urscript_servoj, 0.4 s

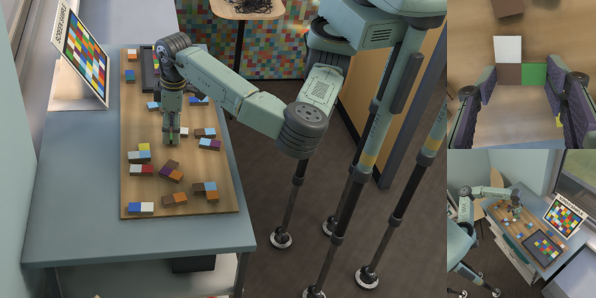R joints -55 95 81 119 81 95 137, 644 -33 34, 0 0 -100, 36 93 0, 56. Torso joints 583. Base. Camera 943 936 879, -32 -68 -66, -93 35 9
servoj([-0.9646, 1.6666, 1.4132, 2.0743, 1.4098, 1.6652, 2.3840])
rq_move(137)
set_torso([0.583])
set_base([0.000, 0.000, 0.0000])

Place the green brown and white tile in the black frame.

servoj([-0.9640, 1.6744, 1.4004, 2.0704, 1.3972, 1.6731, 2.3847])
rq_move(153)
